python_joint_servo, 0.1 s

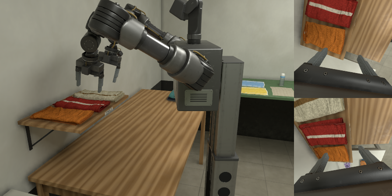R joints 126 14 -100 113 -70 15 114, 485 -49 473, 27 13 -96, -95 22 -23, 94. L joints 126 26 -106 109 -65 21 73, 522 123 473, 18 -22 -96, -95 21 -23, 94. Torso joints 871. Base. Camera 206 1200 765, 5 -95 -31, -100 -5 -2
right.servo_j([2.204, 0.238, -1.744, 1.971, -1.222, 0.268, 1.989])
right.gripper.move(0.094)
left.servo_j([2.192, 0.459, -1.848, 1.898, -1.137, 0.367, 1.280])
left.gripper.move(0.094)
torso.move(0.871)
base.move(0.000, 0.000, 0.000)

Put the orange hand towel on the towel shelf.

right.servo_j([2.237, 0.270, -1.707, 2.115, -1.238, 0.258, 2.071])
right.gripper.move(0.102)
left.servo_j([2.229, 0.500, -1.808, 2.065, -1.151, 0.311, 1.436])
left.gripper.move(0.102)
